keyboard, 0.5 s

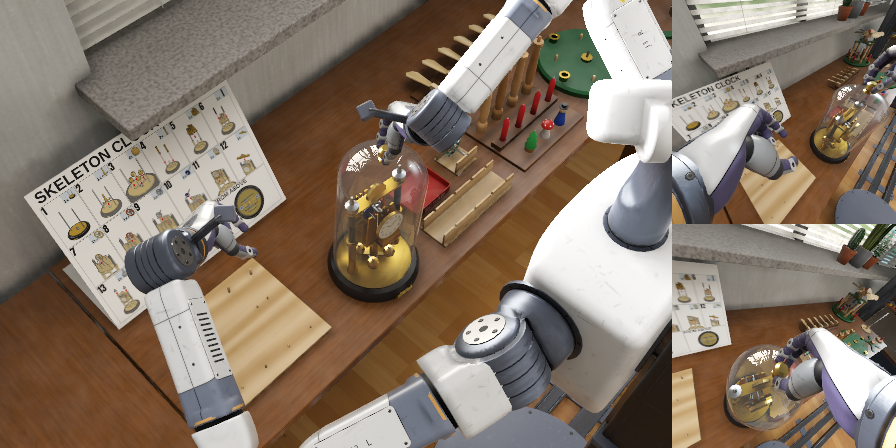R 66 964 854, -27 96 1, 2 0 100, 18, tips 14 30 124, 24 62 125, 6 63 125, -10 43 56, -22 42 51. L -164 959 667, 54 82 19, 34 0 -94, 21, tips 16 -22 124, 15 -72 126, 6 -43 74, -10 -40 66, -22 -39 59. Base. Camera 1322, -2 81 59, 100 2 0

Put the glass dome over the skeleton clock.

R> f5 w1 x15
